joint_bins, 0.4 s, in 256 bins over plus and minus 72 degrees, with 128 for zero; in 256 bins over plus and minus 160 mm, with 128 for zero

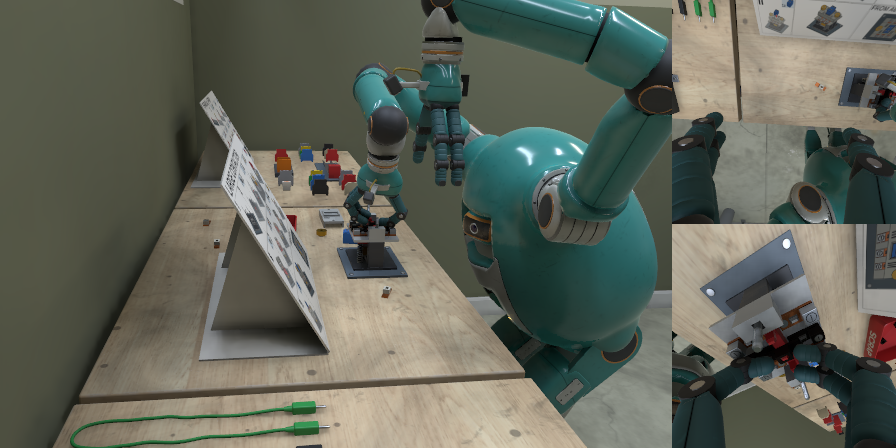R joints 151 26 -94 89 123 -99 113, 398 39 88, -1 -38 -93, 90 -40 15, 18, tips 0 -18 130, 12 17 131, -12 17 131. L joints 35 140 22 96 -38 104 -59, 374 315 275, 0 0 -100, 0 -100 0, 126, tips 0 75 145, 12 -74 147, -12 -74 147. Torso joints 346. Base. Camera 639 1083 443, -15 -94 -32, -99 14 3

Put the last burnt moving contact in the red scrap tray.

128 128 128 128 128 128 128 15 128 128 128 128 127 128 128 123 128 128 128 128 128 128 128 128 255 128 128 128 128 128 128 128 128 128 128 128 128 128
